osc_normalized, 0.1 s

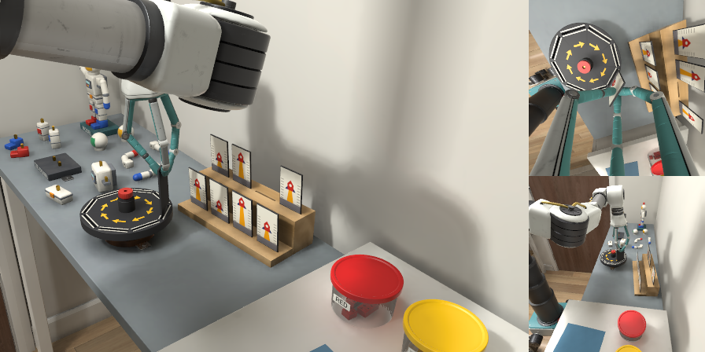R 538 87 150, 8 -10 -99, 61 -78 13, 0, tips 0 -7 199, 4 3 199, -4 3 199. Base. Camera 28 -644 583, 65 61 -45, 69 -72 4

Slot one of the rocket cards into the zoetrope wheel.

[0.000, -0.001, -0.007, 0.000, 0.000, 0.000, 0.80, 0.000, 0.000, 0.000, 0.000, 0.000, 0.000, 0.000, 0.000, 0.000, 0.000, 0.000, 0.000]
